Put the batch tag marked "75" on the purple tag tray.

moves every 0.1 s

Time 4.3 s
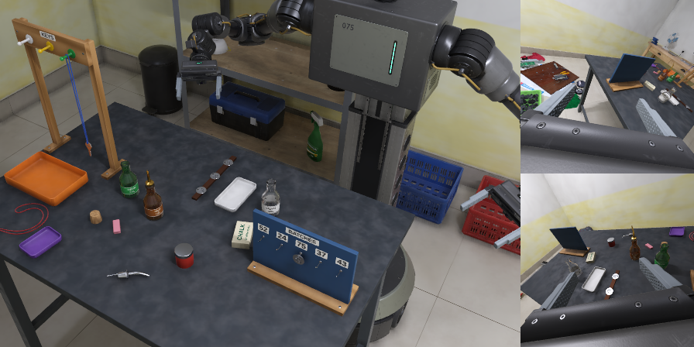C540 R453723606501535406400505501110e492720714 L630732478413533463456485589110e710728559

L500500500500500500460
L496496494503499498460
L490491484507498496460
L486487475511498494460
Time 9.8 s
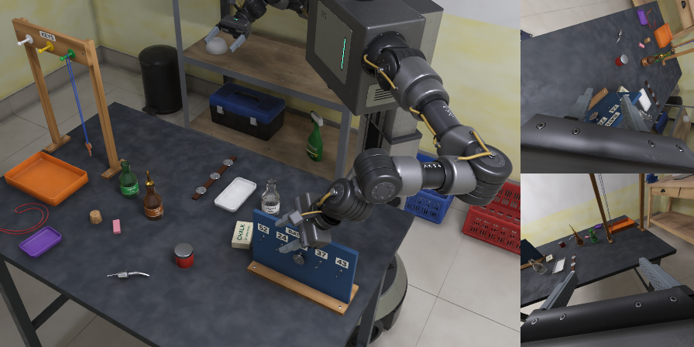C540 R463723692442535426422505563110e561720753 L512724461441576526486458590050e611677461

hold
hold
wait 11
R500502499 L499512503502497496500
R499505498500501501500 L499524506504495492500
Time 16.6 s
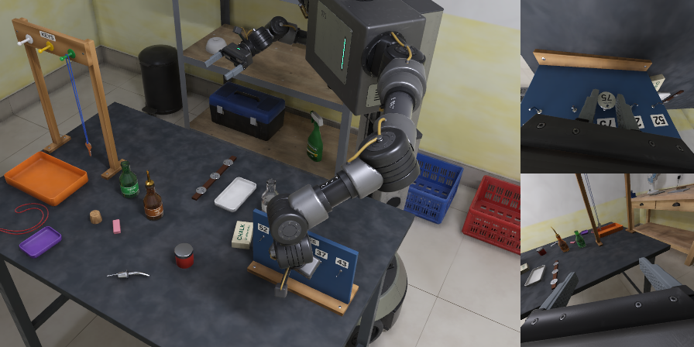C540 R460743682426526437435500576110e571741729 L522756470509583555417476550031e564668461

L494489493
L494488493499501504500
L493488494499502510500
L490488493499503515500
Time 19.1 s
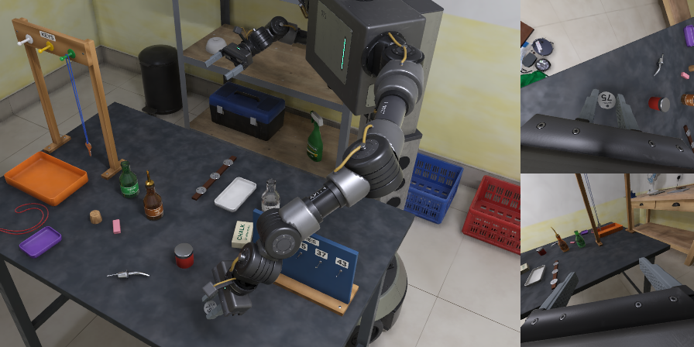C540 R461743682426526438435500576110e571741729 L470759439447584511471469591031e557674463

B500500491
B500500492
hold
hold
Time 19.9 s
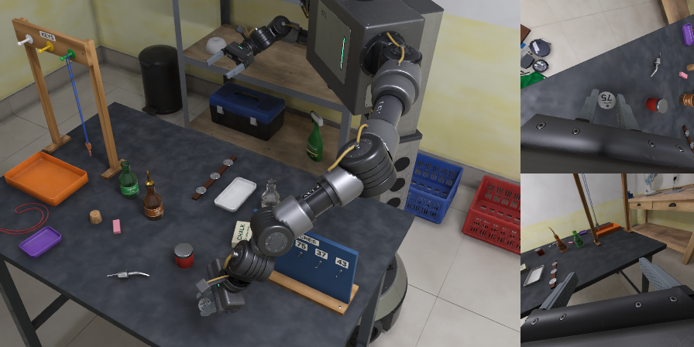C540 R462743684425526439437500577110e573741729 L467759441447584512473469591031e554674463

hold
hold
hold
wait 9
B497500500
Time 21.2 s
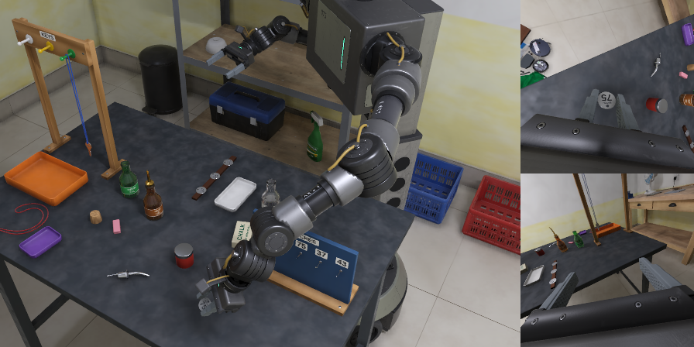C540 R462743684425526439437500577110e573741729 L467759441447584512473469591031e554674463

B486500500
B471500500
B459500501
B454500501
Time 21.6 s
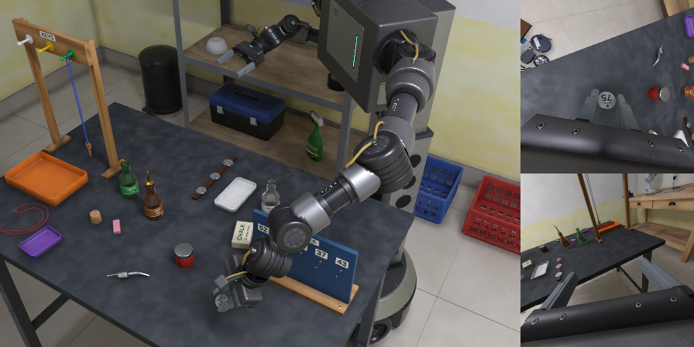C540 R474743688425526439437500577110e583741733 L480760445447584512473469591031e564674467

B457500501
B469500501
B486500500
B497500490
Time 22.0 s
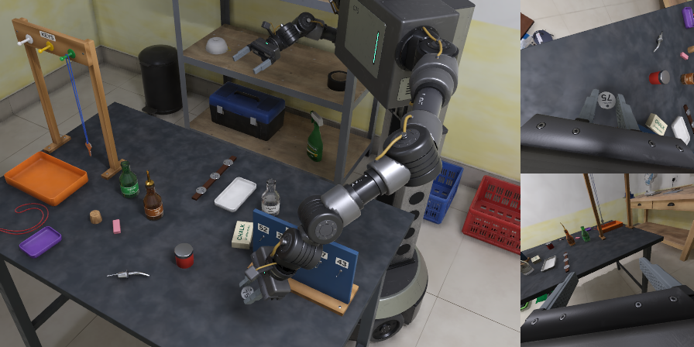C540 R485742692425525439437500577110e596741737 L491759448447584512473469591031e577674471

B501500474
R499501501 L497501501 B501500456
L500497503 B500500443
R502500503 B500500436
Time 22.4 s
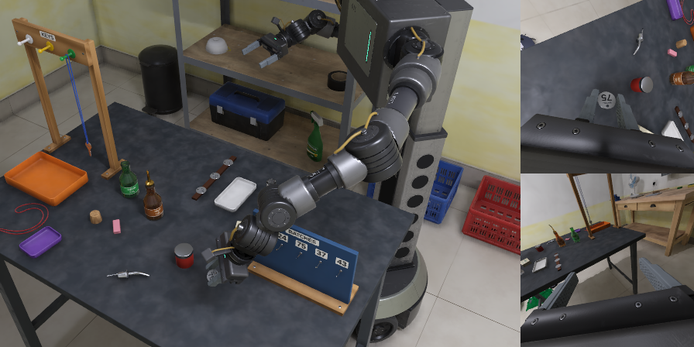C540 R494743708418526450448500585110e608741737 L466759466449584519485469594031e559674475

R501500501 L500499501 B500500434
B500500439
B500500449
B500500465
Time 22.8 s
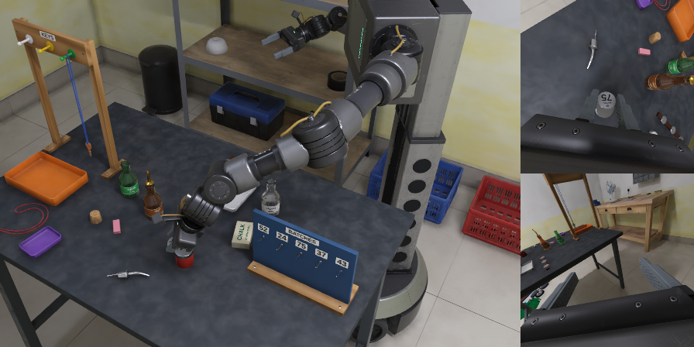C540 R509743725410526464463500593110e628741735 L441759492454584528501470595031e533674486

L502499499 B501500483
R500499499 B505500495
R498499498 L501501497 B515500497
B528500494
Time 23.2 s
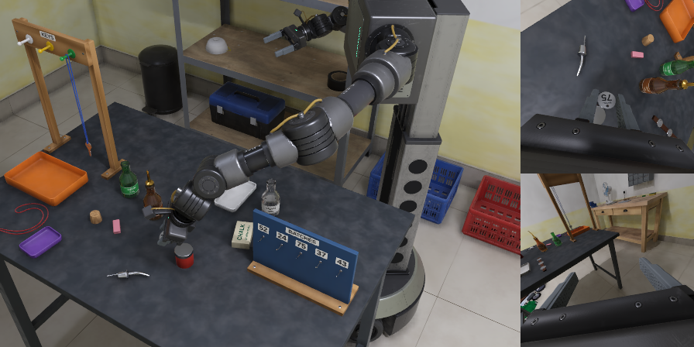C540 R508742727409525466465500594110e629741734 L435759494453584529503469595031e526674488

B540500491
B551499488
B559499486
R499501500 B563499486
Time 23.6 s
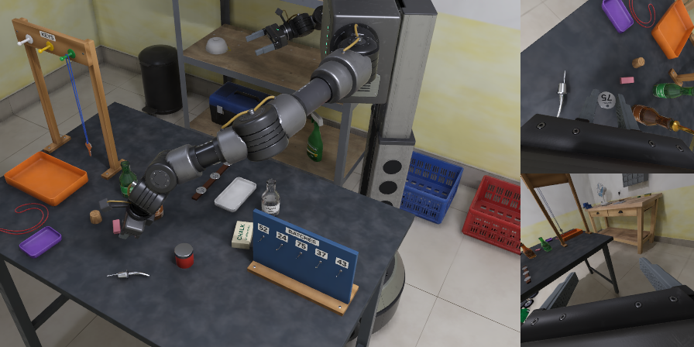C540 R488743731408526470468500595110e612741734 L407759502455584530507470595031e500674491

B564499486
B564499484
B560499486
B554499488
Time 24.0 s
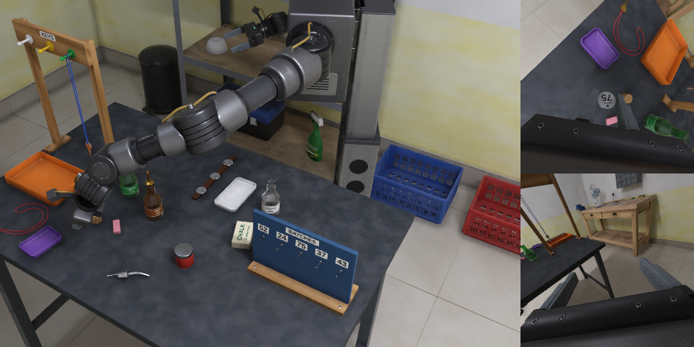C540 R466743737407526474473500596110e590741734 L375760511457584532511469595031e468674497

B546500490
L502498500 B535500492
B521500494
B509500496
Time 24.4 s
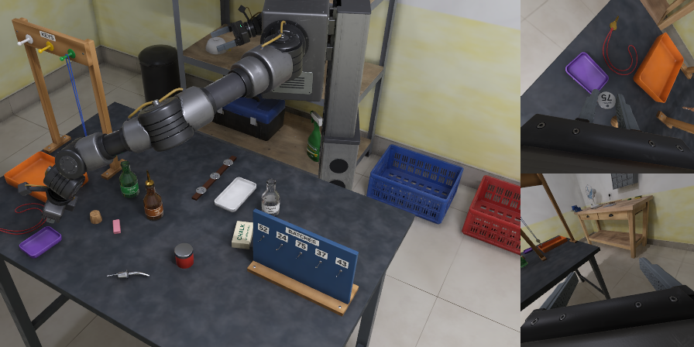C540 R455743740407526476475500597110e577741734 L359760516458584533513469594031e449674500

hold
hold
hold
hold
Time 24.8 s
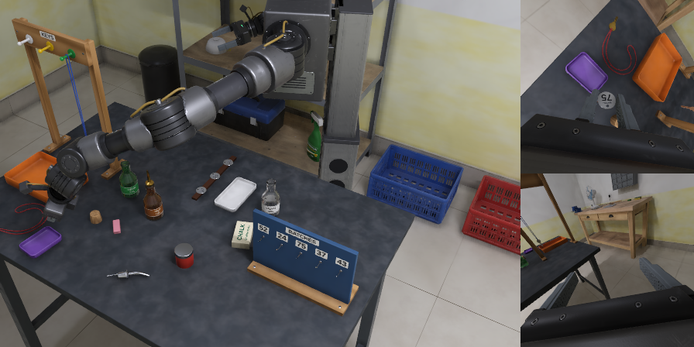C540 R457743740406526476475500597110e576741734 L360759516457584533513469594031e448674500

hold
hold
hold
L492501498497501503500
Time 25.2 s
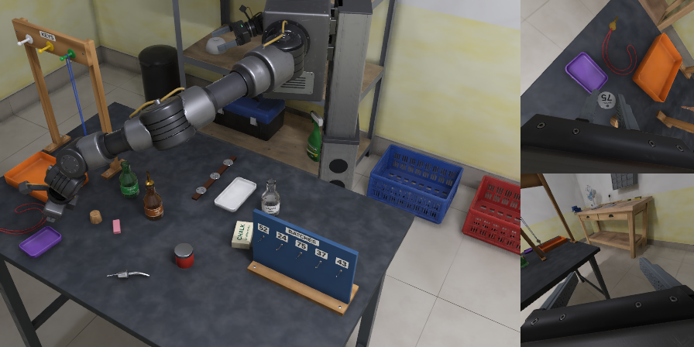C540 R456743740406526476475500597110e576741734 L360759516457584533513470594031e448674500

L482505496494501506500
L476512494491502508500
L475518494489502510500
L478524494488502513500
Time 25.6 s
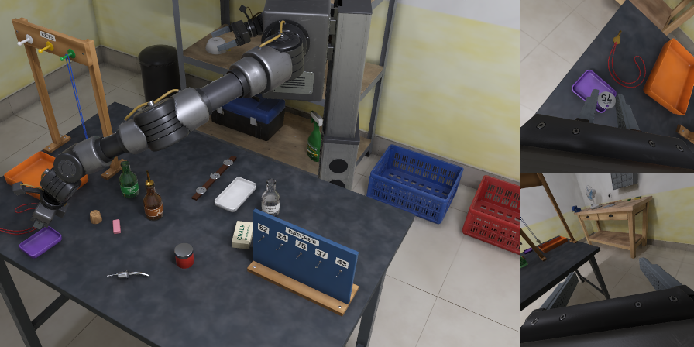C540 R456743740406526476475500597110e576741734 L350765513448582523519485597031e444679506

L484528494488502513500
L489531496490502510500
L493530498494501506500
L497524500
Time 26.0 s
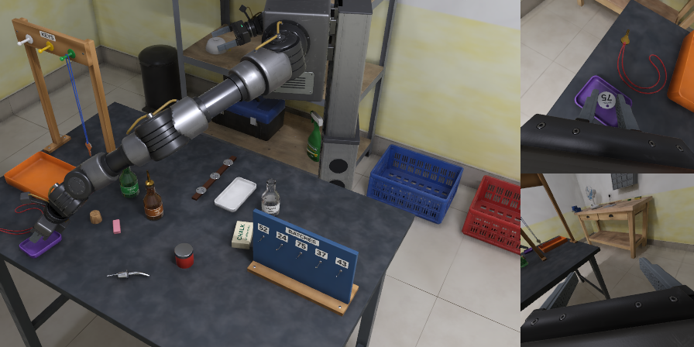C540 R456743739406526476475500597110e576741734 L345778512439578515523499597031e442689510

L500517500499500501500
L501510500
L500505499
hold
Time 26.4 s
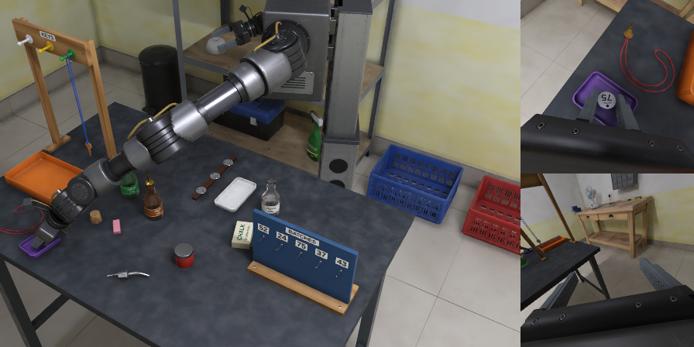C540 R456743740406526476475500597110e576741734 L345782512438577514523500597031e442694513

hold
hold
L500500500500500500510
L500499500500501501507
L501493501
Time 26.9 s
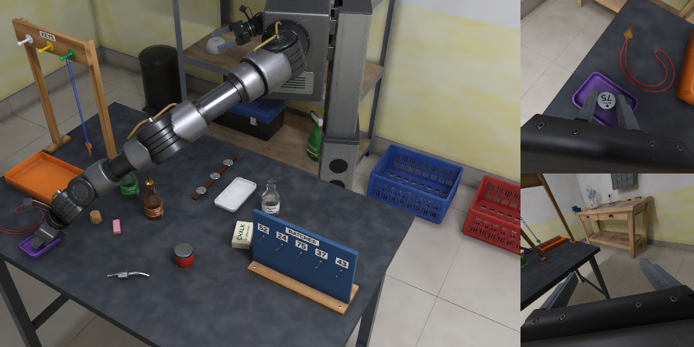C540 R456743740406526476475500597110e576741734 L345782512438577515523500597033e442694513

L501485500
L503474499
L507465498500500499540
L511460497500500499540
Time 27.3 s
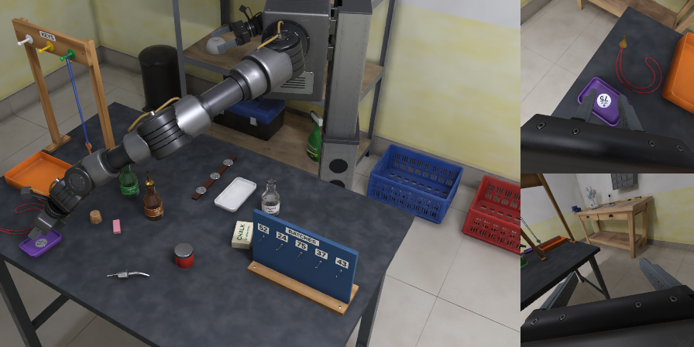C540 R456743740406526476475500597110e576741734 L347769511438577515523500597046e444685506

L513459496501500500540
L513467496501500500527
L511478498
L506489499
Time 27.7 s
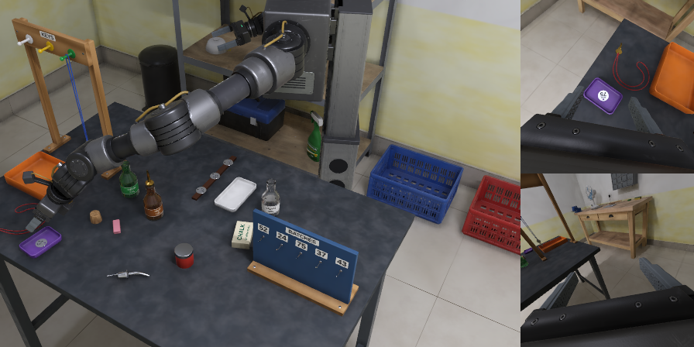C540 R456743739406526476475500597110e576741734 L352757510438577515523500597080e451675498

hold
hold
hold
hold
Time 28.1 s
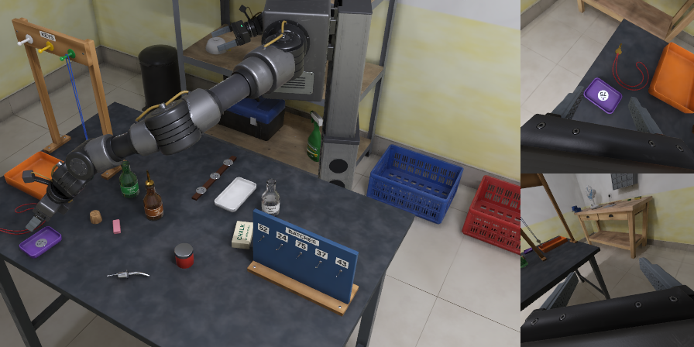C540 R456743740406526476475500597110e576741734 L352757510438577515523500597080e452674497

hold
hold
hold
hold
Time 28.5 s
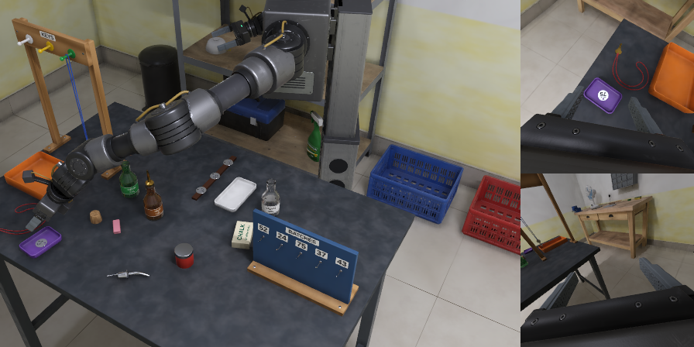C540 R456743740406526476475500597110e576741734 L352757510438577515523500597080e452674497

hold
hold
hold
hold
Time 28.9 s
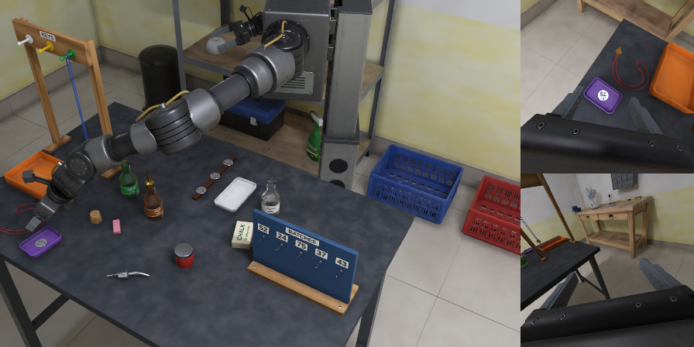C540 R456743740406526476475500597110e576741734 L352757510438577515523500597080e452674497

done
